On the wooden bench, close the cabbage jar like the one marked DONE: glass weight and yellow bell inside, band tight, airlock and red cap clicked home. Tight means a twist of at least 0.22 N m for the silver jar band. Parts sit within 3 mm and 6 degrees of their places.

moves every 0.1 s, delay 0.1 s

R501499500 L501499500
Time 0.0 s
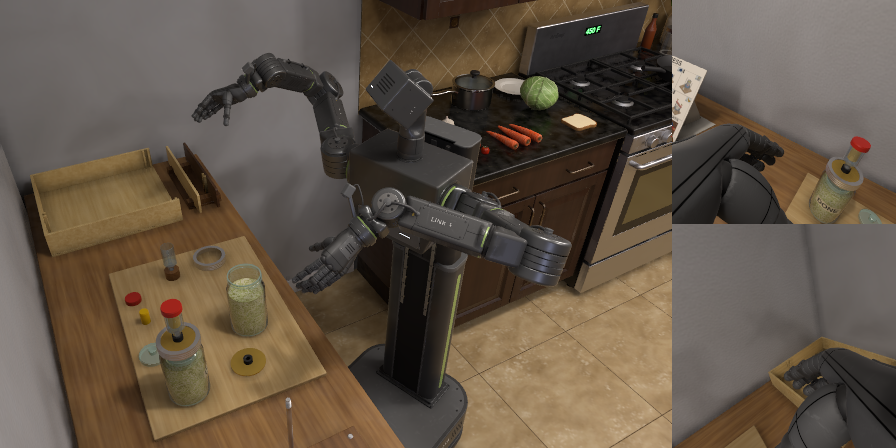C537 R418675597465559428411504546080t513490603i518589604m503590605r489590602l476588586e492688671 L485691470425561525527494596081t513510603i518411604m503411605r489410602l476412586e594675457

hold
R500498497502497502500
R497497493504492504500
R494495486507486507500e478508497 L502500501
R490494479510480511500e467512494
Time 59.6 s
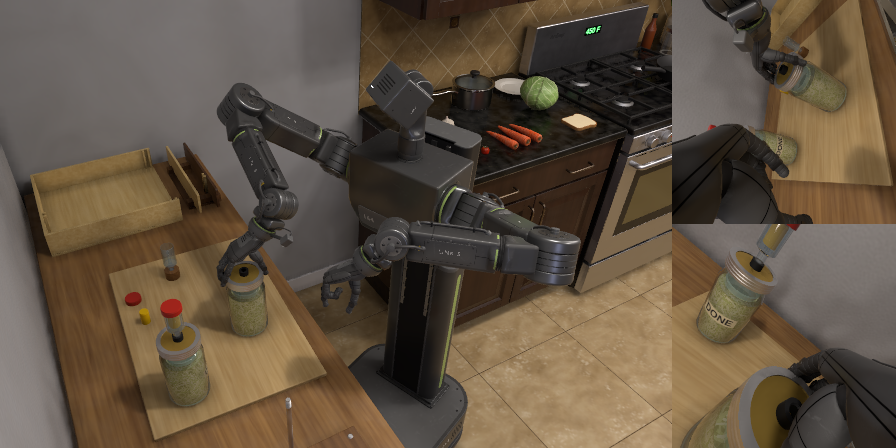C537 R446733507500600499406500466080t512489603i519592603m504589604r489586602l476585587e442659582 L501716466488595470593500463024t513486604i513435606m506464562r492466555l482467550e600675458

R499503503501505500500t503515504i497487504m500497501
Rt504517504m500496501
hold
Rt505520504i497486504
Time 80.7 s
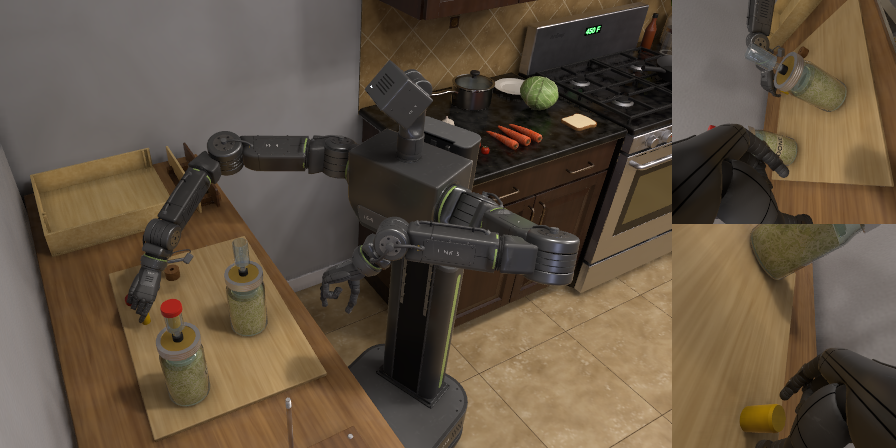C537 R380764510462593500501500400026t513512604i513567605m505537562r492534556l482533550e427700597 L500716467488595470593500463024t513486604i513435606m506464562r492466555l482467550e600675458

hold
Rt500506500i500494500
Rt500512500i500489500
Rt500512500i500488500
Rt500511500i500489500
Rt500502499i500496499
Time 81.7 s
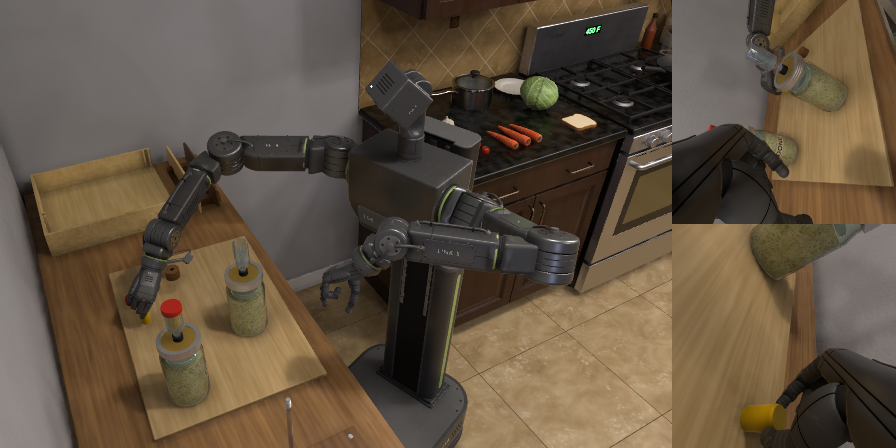C537 R380764510462593500501500400010t513523604i513554605m505537561r492534554l482533549e427700597 L500716467488595470593500463024t513486604i513435606m506464562r492466555l482467550e600675458

R508461500500498500500t500508498m500500497r500500498
R516451500500496500500r500500498l500500498
R525444501500494500500m500500497r500500498l500500498
R532440501500492500500
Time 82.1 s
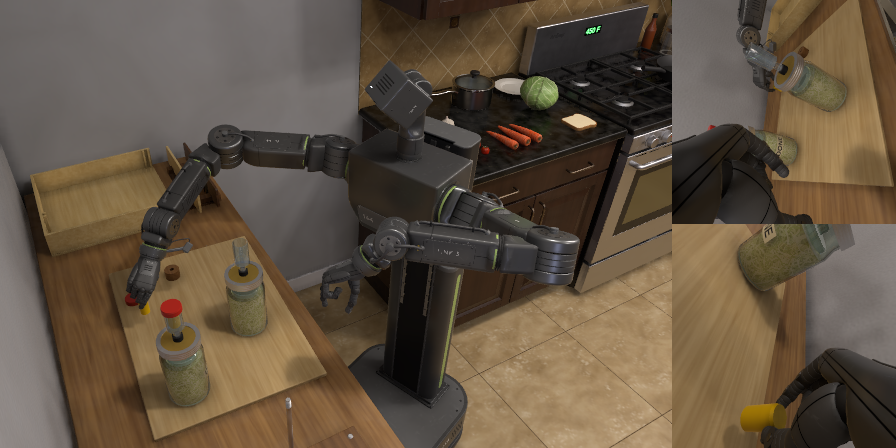C537 R382754510462593499503500400009t513524604i513555605m505537557r492534552l483533547e427695599 L500716467488595470593500463024t513486604i513435606m506464562r492466555l482467550e600675458

R537438501500492500500m500500498r500500498l500500498e504478513
R541439500500491500500m500500498r500500498e505477511
R544440500500491500500
R546441500500491500500
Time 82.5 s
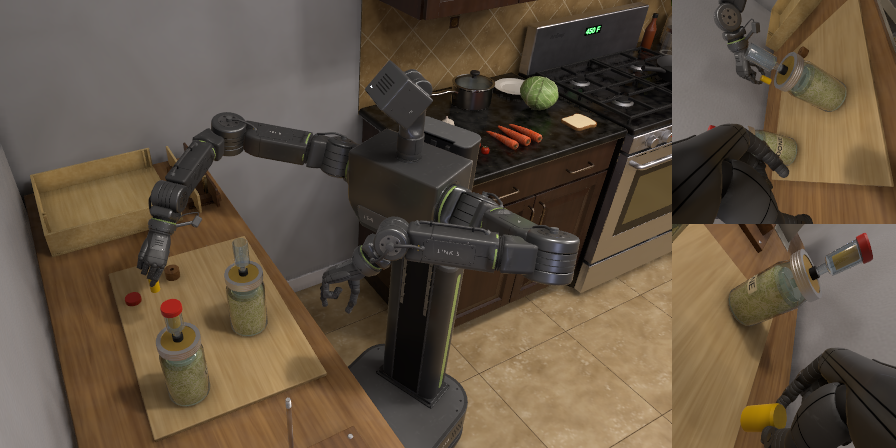C537 R393734510462592495512500401009t513524604i513555605m506537555r492533550l482533545e428689605 L500716467488595470593500463024t513486604i513435606m506464562r492466555l482467550e600675458

R548443500501491499500m500501499r500501499l500501499
R549444500501491499500
R550445500501491499500e506479499
R552447500500491500500e507477498
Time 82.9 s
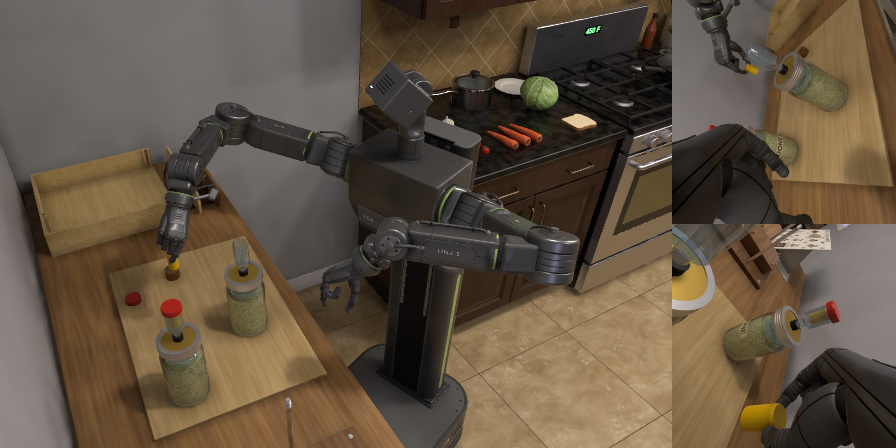C537 R407716509463593492522500402009t513524604i513555605m506538553r492534548l482534544e430683608 L500716467488595470593500463024t513486604i513435606m506464562r492466555l482467550e600675458

R554449500500491500500r500501499l500501499e508476497
R557452500500491500500
R559456500501491500500
R559467500501491499500
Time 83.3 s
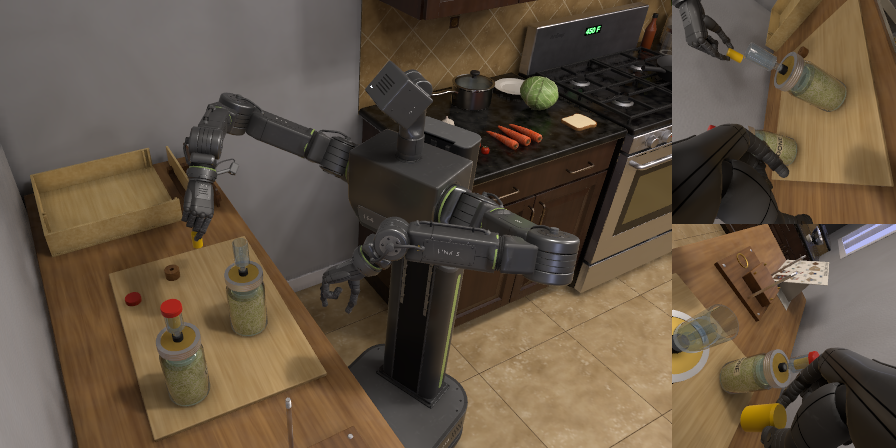C537 R424699509464592488531500405009t513524604i513555605m506538553r492535547l482535543e433675607 L500716467488595470593500463024t513486604i513435606m506464562r492466555l482467550e600675458

R557483500500492499500
R547499500500493499500
R532511501
R517513501500497499500e500500500
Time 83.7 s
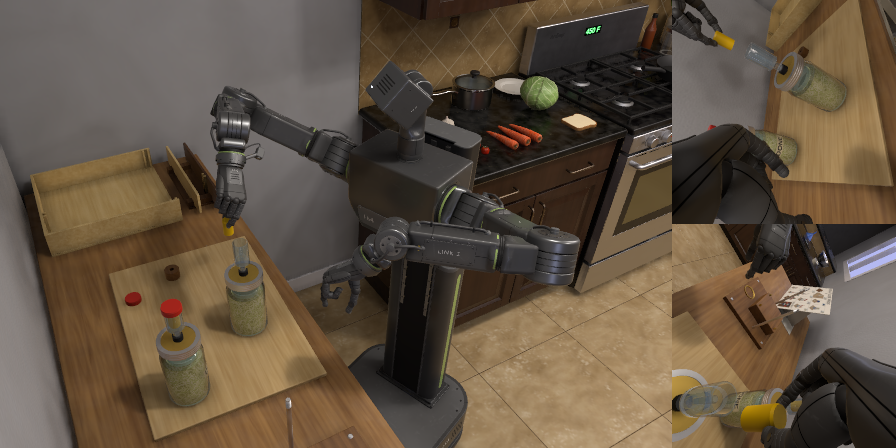C537 R442692508465593486539501408009t513524604i513555605m506538553r492535547l482535543e434670605 L500716467488595470593500463024t513486604i513435606m506464562r492466555l482467550e600675458

R508510501
hold
hold
hold
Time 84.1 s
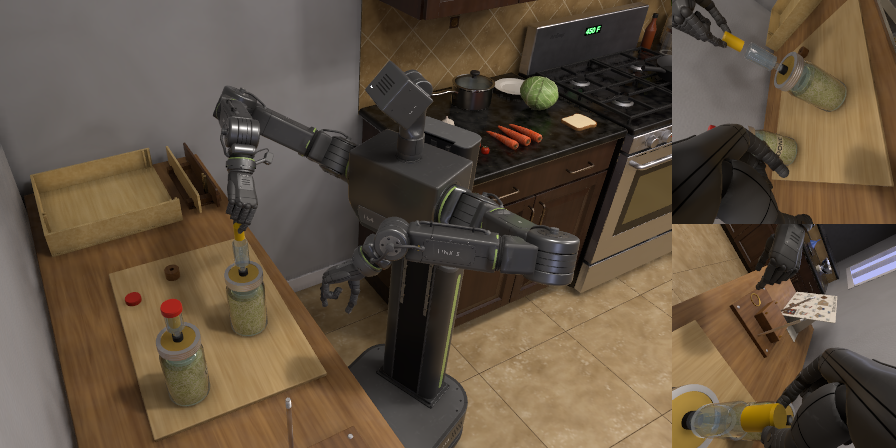C537 R446695508466593485542500409009t513524604i513555605m506538553r492535547l482535543e434670606 L500716467488595470593500463024t513486604i513435606m506464562r492466555l482467550e600675458

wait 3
R500500501
hold
hold
R500506502
R499512502500500499500
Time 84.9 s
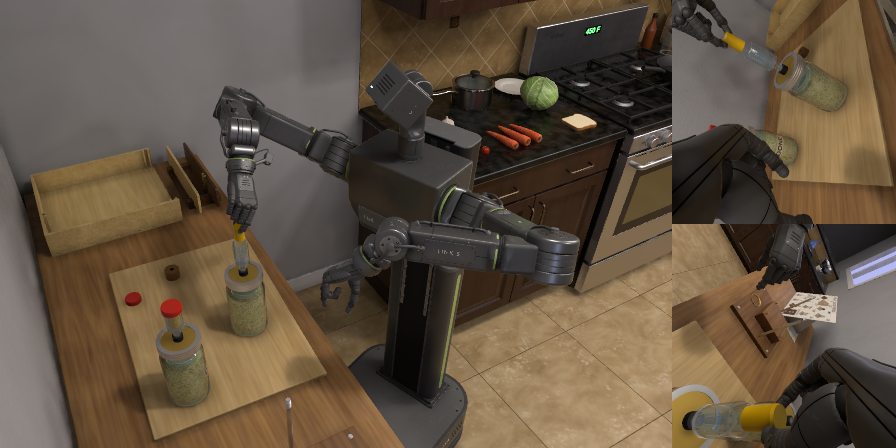C537 R446696508466593485542500409009t513524604i513555605m506538553r492535547l482535543e434671606 L500716467488595470593500463024t513486604i513435606m506464562r492466555l482467550e600675458

R499517502
R500519501
R501518501
R501516501
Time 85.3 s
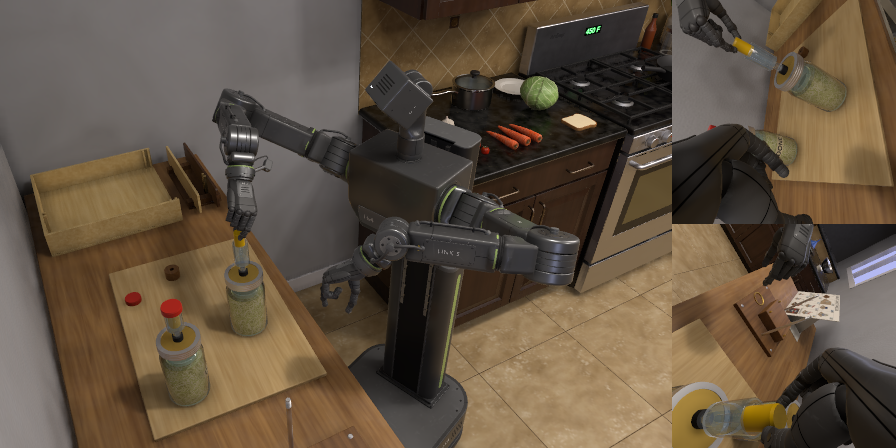C537 R446701508467593485542500409009t513524604i513555605m506538553r492535547l482535543e433673607 L500716467488595470593500463024t513486604i513435606m506464562r492466555l482467550e600675458

R501511501
R501506501
hold
hold
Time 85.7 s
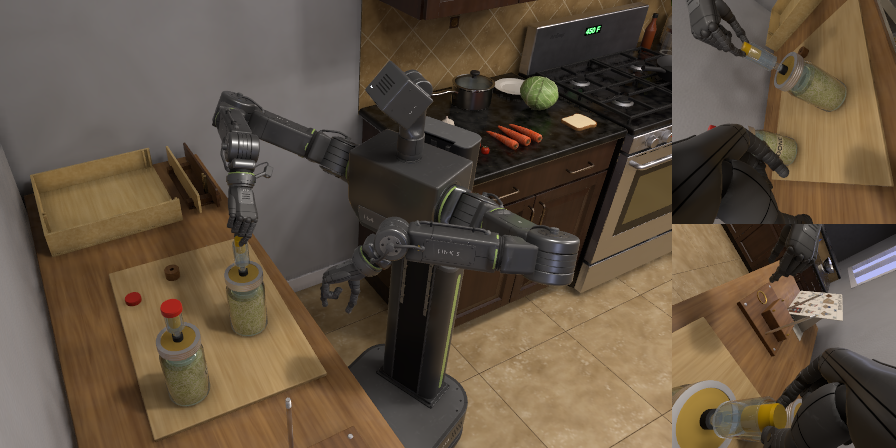C537 R446705508467593485542500409009t513524604i513555605m506538553r492535547l482535543e433675607 L500716467488595470593500463024t513486604i513435606m506464562r492466555l482467550e600675458

hold
Rt500504499i501496499
Rt500499500i500499500
Ri500501500
Rt500499500i500502500
Rt500498500i500503500
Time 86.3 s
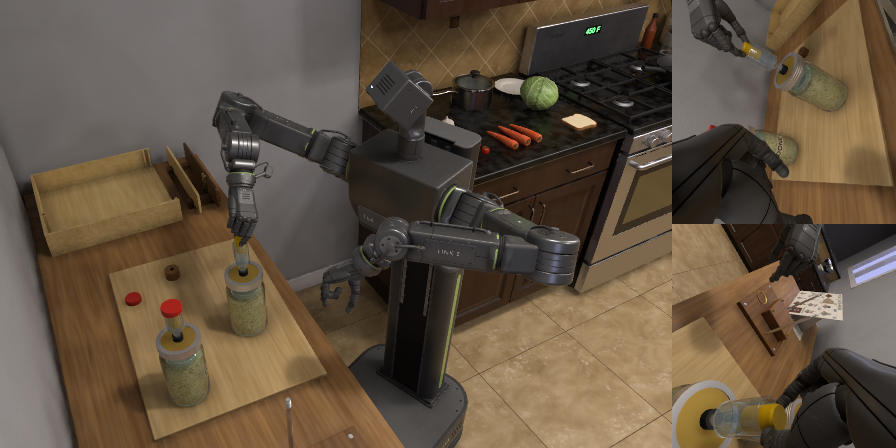C537 R446705508467593485542500409011t513522604i512555605m506538553r492535547l482535543e433675607 L500716467488595470593500463024t513486604i513435606m506464562r492466555l482467550e600675458

Rt500497500i500503500
Rt500491500i500510500m500499503r500499503l500499503
Rt500491500i500513500m500499506
Ri500513500m500499506r500498504l501498505
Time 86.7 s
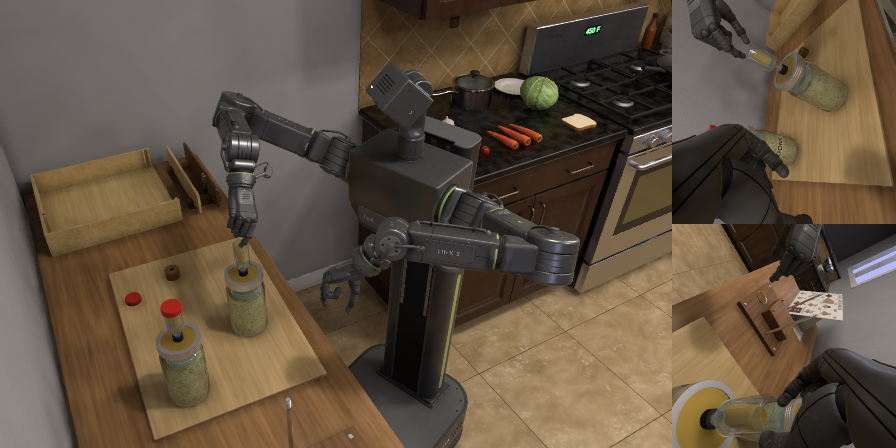C537 R446705508467593485542500409017t513519604i512560605m506537554r492535548l482535543e433675607 L500716467488595470593500463024t513486604i513435606m506464562r492466555l482467550e600675458

Rt500496500i500504500m500500505r500499505l500499503
Ri500499500m500500504l500500503
Ri500497500l500500502
R501498501r500501502l501500502
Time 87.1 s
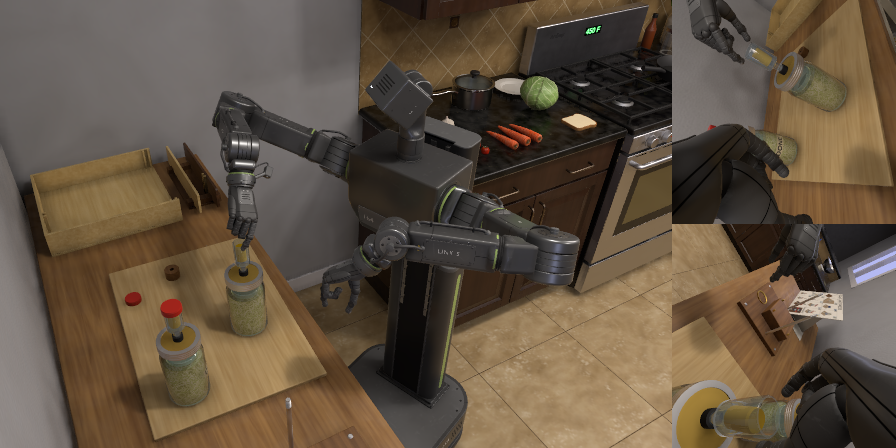C537 R446705508467593485542500409028t512512604i512570605m506536561r492533554l482533548e433675607 L500716467488595470593500463024t513486604i513435606m506464562r492466555l482467550e600675458

R501496501
hold
R501497501
hold
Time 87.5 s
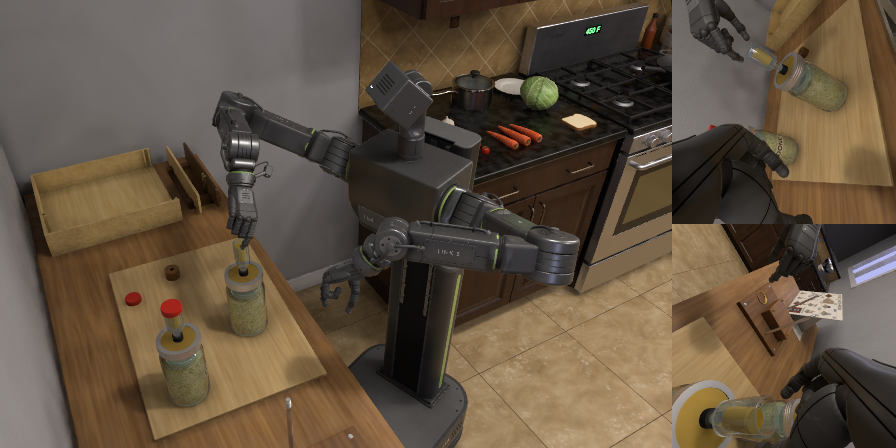C537 R446704508467593485542500409028t512511604i512568605m506536562r492534555l482533550e433674607 L500716467488595470593500463024t513486604i513435606m506464562r492466555l482467550e600675458

hold
hold
hold
R501490501
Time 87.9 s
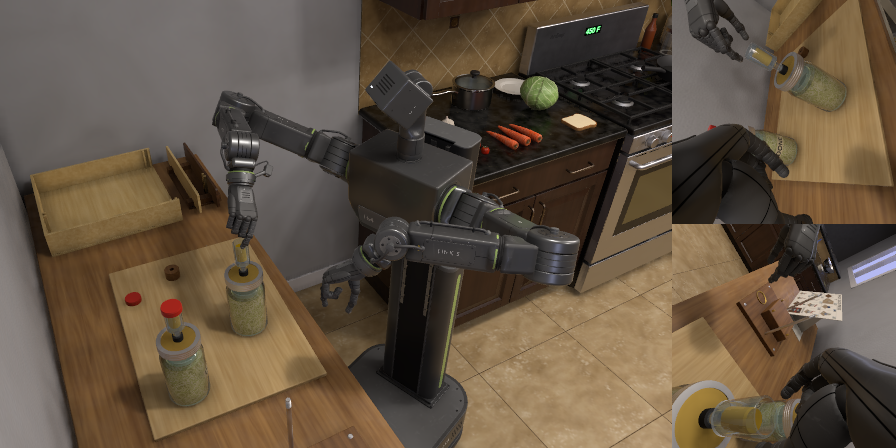C537 R446704508467593485542500409028t512511604i512568605m506536562r492534555l482533550e433674607 L500716467488595470593500463024t513486604i513435606m506464562r492466555l482467550e600675458

R501481501499500499500
R500480501498499493500
R498485501497498487500
R497492502497497481500
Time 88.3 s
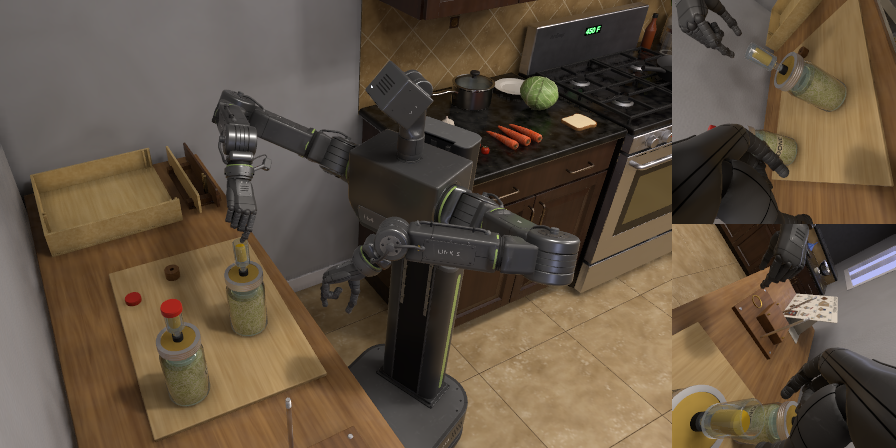C537 R446699508471594483542497409028t512511604i512568605m506536562r492534555l482533550e433674607 L500716467488595470593500463024t513486604i513435606m506464562r492466555l482467550e600675458

R496495502496496478500e496513505
R496497502496496476500
R496497502496496476500
R496498502496497477500
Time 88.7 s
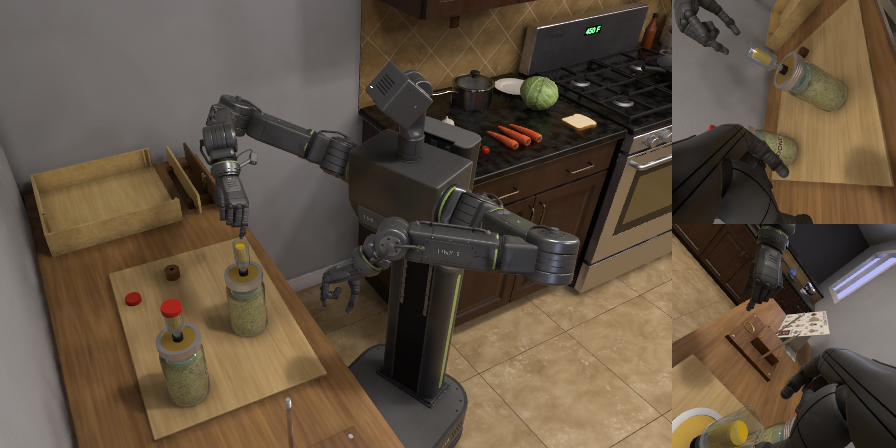C537 R445698508495598479544483412028t512511604i512568605m506536562r492534555l482533550e432678609 L500716467488595470593500463024t513486604i513435606m506464562r492466555l482467550e600675458

R496498502496497478500
R497499501497497482500
R499499501498498487500
hold
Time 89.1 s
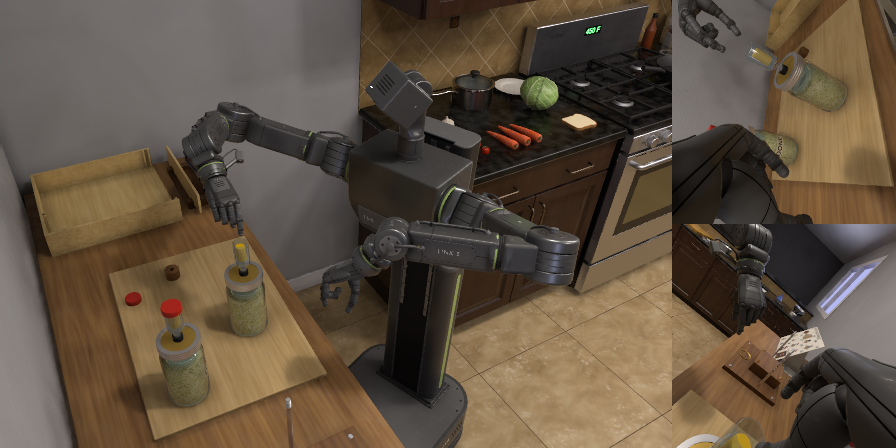C537 R445697509518595475541470414028t512511604i512568605m506536562r492534555l482533550e430683610 L500716467488595470593500463024t513486604i513435606m506464562r492466555l482467550e600675458

R501499501
hold
hold
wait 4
R502500500
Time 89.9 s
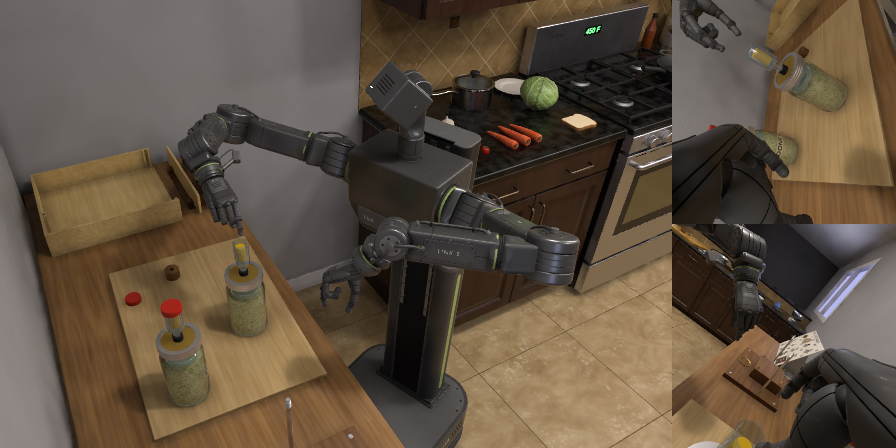C537 R445697509522594475540467414028t512511604i512568605m506536562r492534555l482533550e430685610 L500716467488595470593500463024t513486604i513435606m506464562r492466555l482467550e600675458

hold
hold
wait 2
Rt513506501i501509500m499500505r500499501
Rt536525495i503523496m498509526r499500514l500498504
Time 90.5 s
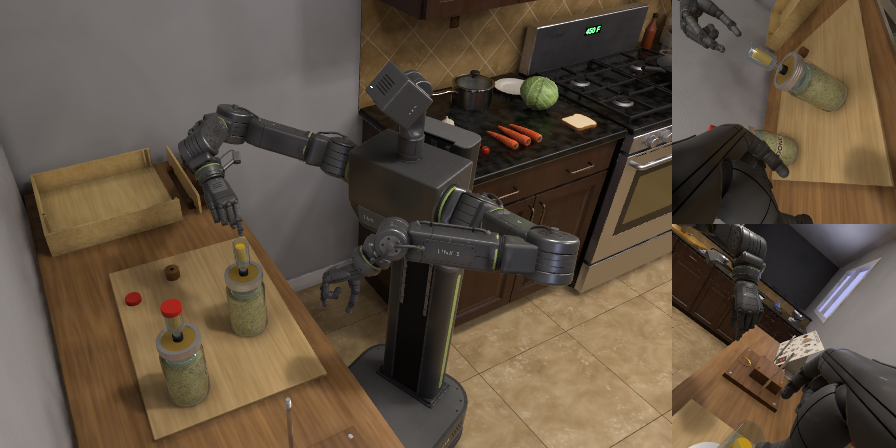C537 R445697508522594475540468414028t513511604i512568605m506536562r492534555l482533550e430685609 L500716467488595470593500463024t513486604i513435606m506464562r492466555l482467550e600675458

R501499501t545544481i505541485m497545543r496522540l497505524
Rt532557466i507539481m498582525r493566539l489533537
Rt502556462i507526484m500583497r494583515l480563522
Rt488538473r497565490l485563500
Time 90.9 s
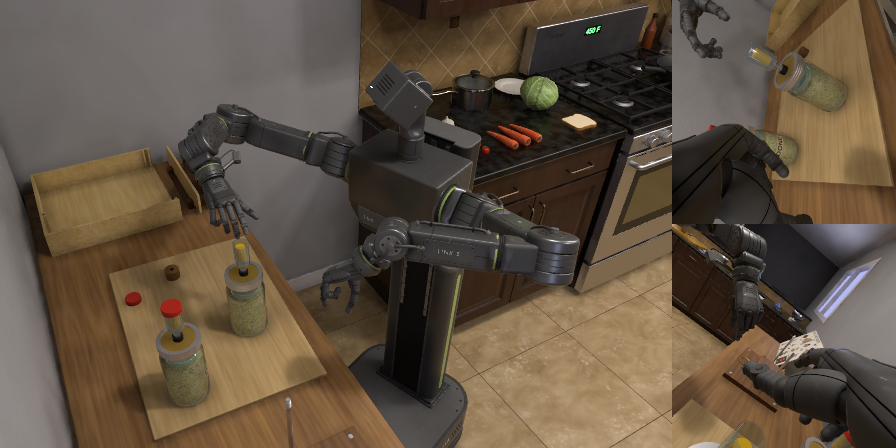C537 R445697508522594475540468414031t562559582i518611591m502595606r487572602l475546583e430685609 L500716467488595470593500463024t513486604i513435606m506464562r492466555l482467550e600675458

Rt490516489i503506494m501511493r500528485l494535491
Rt495501500i498495505m500495504r500507493l500510494
Rt497488509i493470520m499462517r501485509l501496503
Rt490477511i492441523m500427500r503441511l506470510
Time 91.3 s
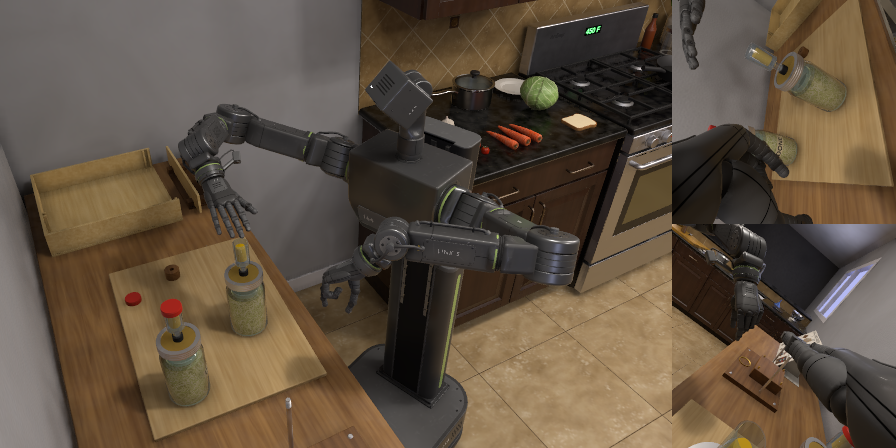C537 R445697508522594475540468414020t550584565i521615588m503620594r485617587l465596578e430685609 L500716467488595470593500463024t513486604i513435606m506464562r492466555l482467550e600675458

Rt480466507i495433513m502423470r506420483l514442495
Rt473464497i499454502m503450461r505436461l515443471
Rt479473494r504473459l505466464
hold
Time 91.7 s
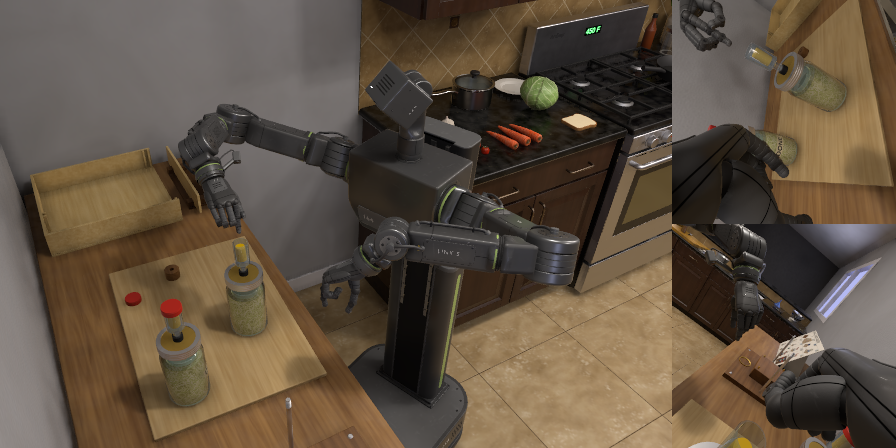C537 R445697509522594475540468414000t527548572i514544606m505538571r491535569l477534567e430685609 L500716467488595470593500463024t513486604i513435606m506464562r492466555l482467550e600675458

Rt494494499i500499500m500499495l503500491
R501501501t498499499m500500495r500500498
R501508502t499499499
R501516502t499499499i500499500
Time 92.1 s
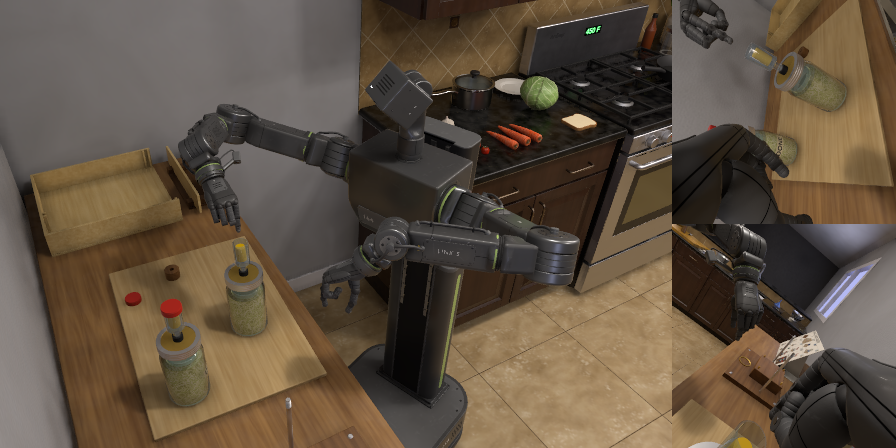C537 R445698509522594475540468414000t519538569i514542605m505536563r492534556l481532551e430685609 L500716467488595470593500463024t513486604i513435606m506464562r492466555l482467550e600675458

R500520502t499499499
R500519501t499500499
R501517501
R501514501
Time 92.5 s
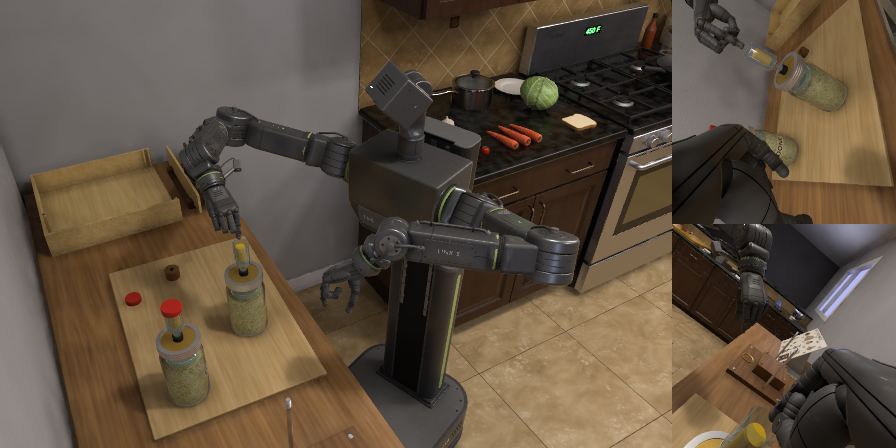C537 R444704509522594475540467414000t518537568i514540605m505537562r492534556l481532551e430687611 L500716467488595470593500463024t513486604i513435606m506464562r492466555l482467550e600675458

R501514501
R501512501
R502509500
R503505499
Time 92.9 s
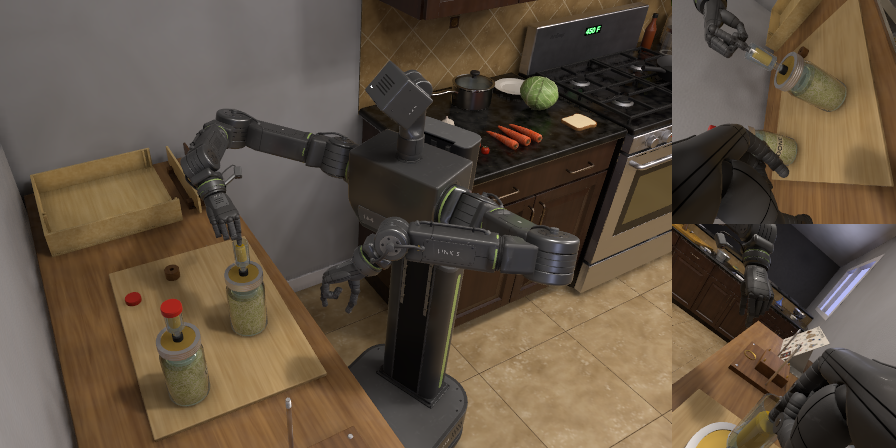C537 R444708509522594475540467414000t518537567i514540605m505537562r492534556l481532551e429689611 L500716467488595470593500463024t513486604i513435606m506464562r492466555l482467550e600675458

R503502498
R504500498e500496497
R503499498
R503498499
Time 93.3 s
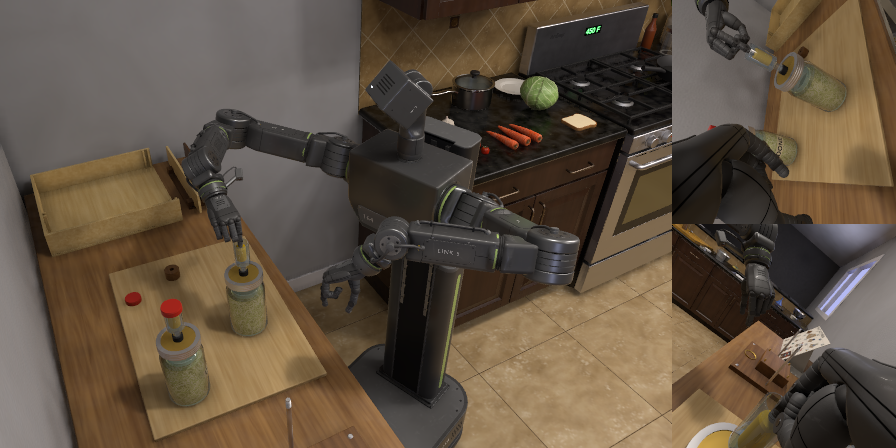C537 R445709508522594475540467414000t518537567i515539604m505537562r492534556l481532551e429689611 L500716467488595470593500463024t513486604i513435606m506464562r492466555l482467550e600675458

R502496500
R501492500
R500485501
R500478502
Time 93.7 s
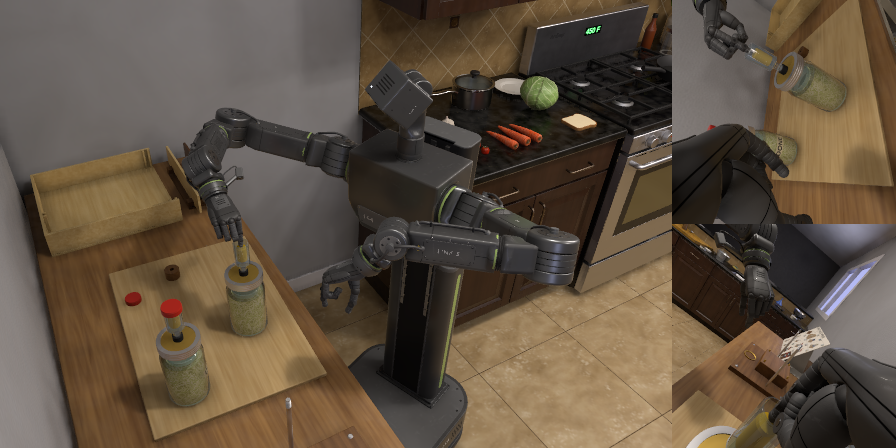C537 R445707508522594475540468414000t518537567i515540604m505537562r492534556l481532551e429688611 L500716467488595470593500463024t513486604i513435606m506464562r492466555l482467550e600675458

R500475503
R500476503
R500482502
hold
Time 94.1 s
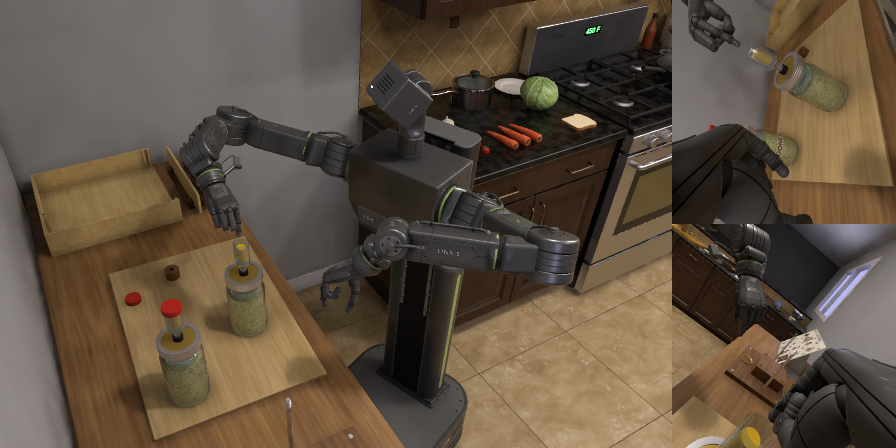C537 R445700508522594475540467414000t518537567i515540604m505537562r492534556l481532551e430686610 L500716467488595470593500463024t513486604i513435606m506464562r492466555l482467550e600675458

hold
hold
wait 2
Rt499500507i499508502
Rt498493525i498524504
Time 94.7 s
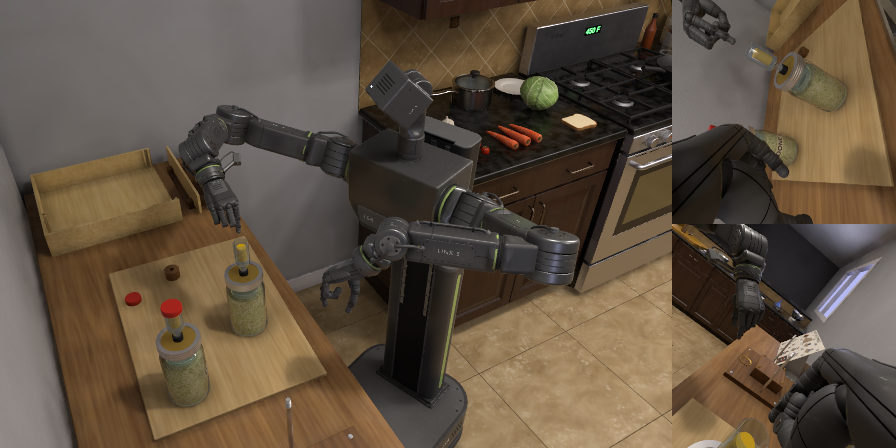C537 R445699509522594475540468414000t518537567i515540604m505537562r492534556l481532551e430685610 L500716467488595470593500463024t513486604i513435606m506464562r492466555l482467550e600675458

Rt496472536i497539502
Rt496457529i499542498l501501500
Rt497460513i500529496
Rt499475500
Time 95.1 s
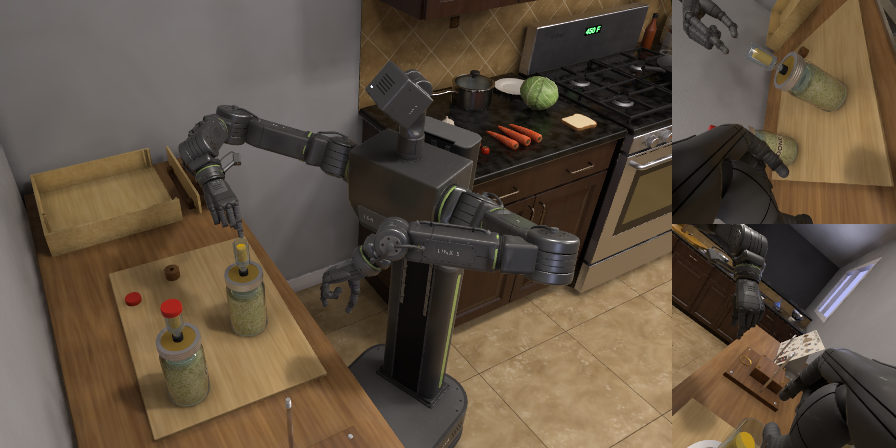C537 R445699509522594475540468414027t514515603i512574608m505537562r492534556l482532551e430685610 L500716467488595470593500463024t513486604i513435606m506464562r492466555l482467550e600675458

hold
hold
hold
hold
